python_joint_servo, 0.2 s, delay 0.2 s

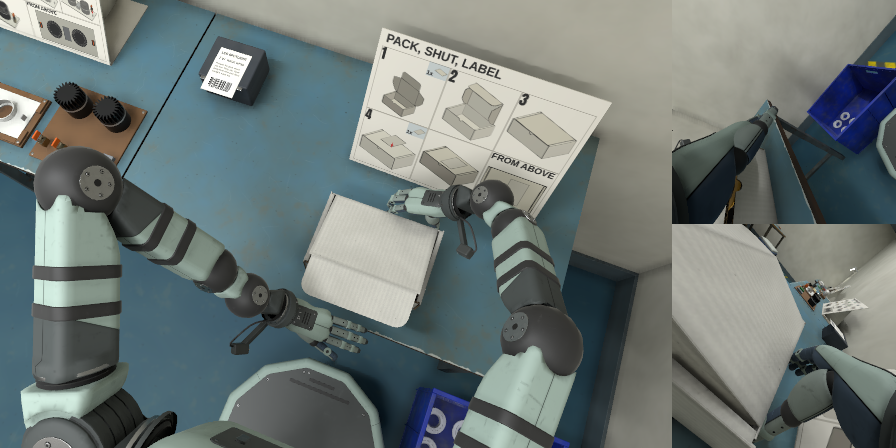R joints 98 10 22 54 -25 -47 -75, 583 -73 861, -4 5 -100, 3 100 5, 81, tips 13 -10 103, 18 89 104, 3 89 105, -11 90 102. L joints 114 24 28 134 -7 14 -98, 304 26 869, 3 -9 -100, -4 99 -9, 25, tips 46 -87 63, 23 -121 81, 4 -129 85, -15 -122 82. Torso joints 745. Base. Camera 250 -38 1777, 28 11 -95, 36 -93 -1
right.servo_j([1.711, 0.173, 0.383, 0.944, -0.430, -0.817, -1.314])
right.gripper.move(0.081)
right.move_thumb(0.013, -0.010, 0.103)
right.move_index(0.018, 0.089, 0.104)
right.move_middle(0.003, 0.089, 0.105)
right.move_ring(-0.011, 0.090, 0.102)
left.servo_j([1.994, 0.419, 0.492, 2.346, -0.126, 0.242, -1.716])
left.gripper.move(0.025)
left.move_thumb(0.046, -0.087, 0.063)
left.move_index(0.023, -0.121, 0.081)
left.move_middle(0.004, -0.129, 0.085)
left.move_ring(-0.015, -0.122, 0.082)
torso.move(0.745)
base.move(0.000, 0.000, 0.000)

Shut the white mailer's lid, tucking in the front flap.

right.servo_j([1.711, 0.173, 0.383, 0.945, -0.431, -0.816, -1.314])
right.move_thumb(0.014, -0.010, 0.103)
right.move_index(0.018, 0.083, 0.106)
right.move_middle(0.003, 0.090, 0.105)
left.servo_j([2.081, 0.326, 0.519, 2.226, -0.038, 0.001, -1.641])
left.gripper.move(0.024)
left.move_thumb(0.046, -0.088, 0.063)
left.move_ring(-0.015, -0.122, 0.081)
